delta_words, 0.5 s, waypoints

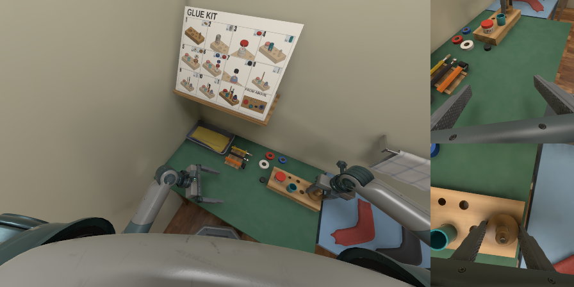R 501 743 222, 5 100 9, 88 0 -48, 63. L 15 681 239, 76 65 7, 10 0 -100, 127. Base. Head 6 54. Camera 800, 0 81 58, 100 0 0

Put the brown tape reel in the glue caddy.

R down 4 tipaway 0 open 10 L right 0 B500500500
